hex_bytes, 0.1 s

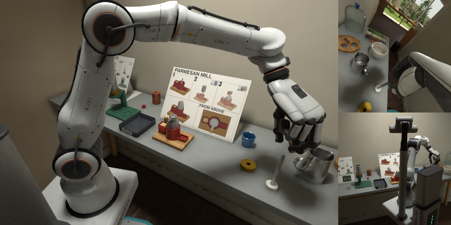R 355 363 434, -1 100 0, 55 0 -84, 23, tips 21 44 177, 33 88 178, 9 88 178, -14 57 94, -30 56 84. Base. Camera 1388, -1 51 86, 100 1 0

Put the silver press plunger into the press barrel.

7F880F87F800800800D4A800800800800800800800800800800800800800800800800800800
